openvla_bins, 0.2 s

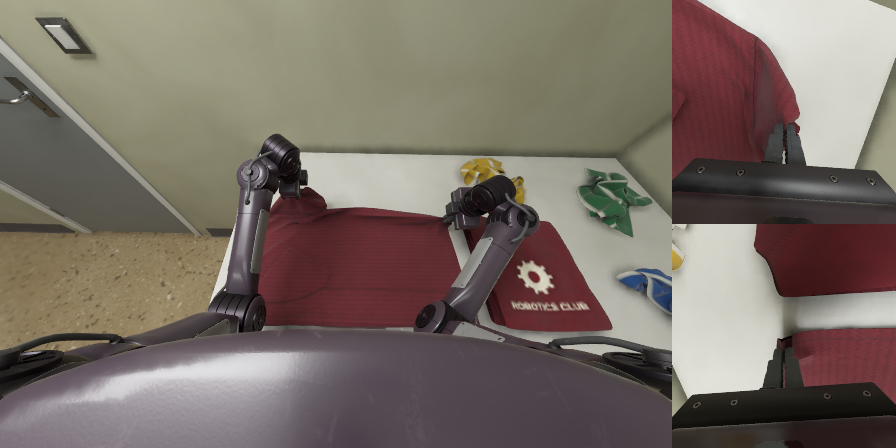R 357 -17 712, 0 25 97, -2 97 -25, 2. L -122 -100 698, 0 27 96, 1 -96 27, 3. Base. Head 0 57. Camera 1452, 0 -54 -84

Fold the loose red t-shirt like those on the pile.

129 132 123 134 128 128 1 128 136 116 136 130 127 2 128 128 128 128 128
